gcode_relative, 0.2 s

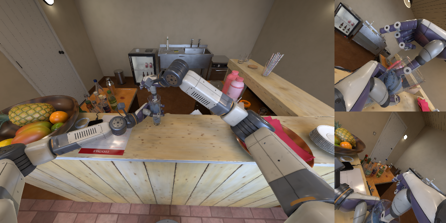R 601 117 1271, 15 27 -95, 69 66 30, 67, tips 14 -8 123, 15 106 123, 6 44 75, -10 40 66, -21 39 60. L 575 47 1201, 9 -99 -7, -100 -9 1, 30, tips 15 -6 124, 29 -58 128, 4 -44 124, -12 -55 121, -28 -73 110. Base. Head 2 42. Camera 133 3 1584, 74 3 -67, 3 -100 0

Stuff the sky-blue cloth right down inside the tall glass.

T1 G91 G1 X0.2 Y-0.8 Z28.3 A0.0 B0.0 C0.0 S67.2
T1 M100 (thumb) 1.2 -1.6 0.5
T2 G91 G1 X0.0 Y0.0 Z0.0 A0.0 B0.0 C0.0 S14.8
